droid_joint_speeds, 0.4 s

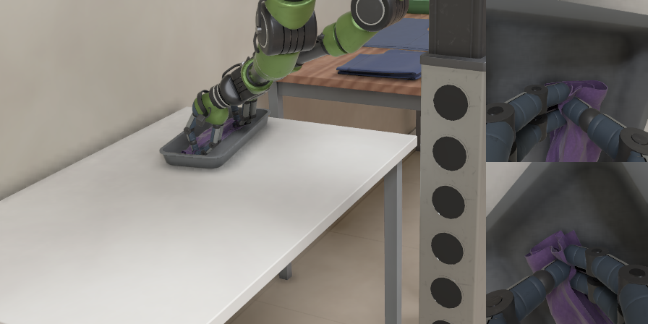R joints -4 15 54 -70 -18 -102, 662 -229 26, 37 -10 -92, -89 24 -39, 0, tips 0 -6 146, 12 6 147, -12 6 147. L joints -35 22 42 -76 -47 -79, 608 -7 26, 37 11 -92, 88 27 39, 0, tips 0 5 146, 12 -6 147, -12 -6 147. Torso joints 779. Base. Camera -695 1345 718, 61 -71 -37, -77 -63 -7

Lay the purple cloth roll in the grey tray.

[0.00, 0.00, 0.04, 0.10, -0.02, -0.10, 0.73, 0.000, -0.091, 0.020, 0.000, 0.079, 0.015, 0.000, 0.077, 0.015, 0.01, -0.03, 0.09, 0.05, -0.01, -0.08, 0.72, 0.000, 0.092, 0.019, 0.000, -0.074, 0.013, 0.000, -0.075, 0.013, 0.000, 0.000, 0.000, 0.000]
